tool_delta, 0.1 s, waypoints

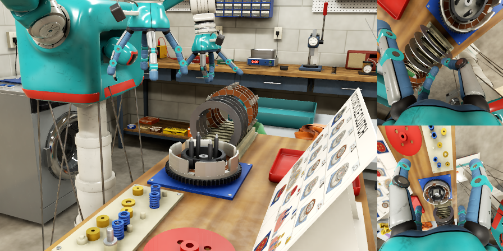R -78 92 719, -1 100 0, -24 -1 97, 126, tips 0 -73 123, 72 0 123, 0 72 123, -72 0 123. L 62 156 1047, 10 99 -6, -38 -1 -93, 12, tips 0 13 123, 95 0 110, 0 -13 123, -96 0 109. Base. Camera 1242, 0 28 96, 100 -2 0

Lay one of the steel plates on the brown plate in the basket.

R500500500500500501500 L505499499500501500499t500500500i501500499m500500499r500500500
